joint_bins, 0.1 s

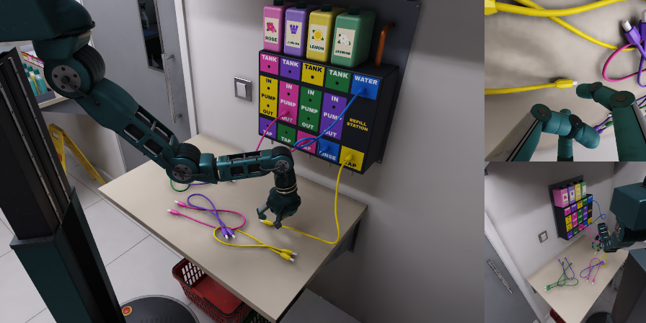R joints 8 33 64 -8 -85 -133, 546 -31 952, -20 39 -90, -53 73 43, 37, tips 0 30 106, 22 13 153, -22 13 152. Torso joints 823. Base. Camera 338 -815 1713, 12 82 -56, 99 -16 -2

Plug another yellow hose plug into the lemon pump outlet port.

128 129 125 128 129 127 65 128 128 128 128 128 128 128 128 128 128 128 128 128
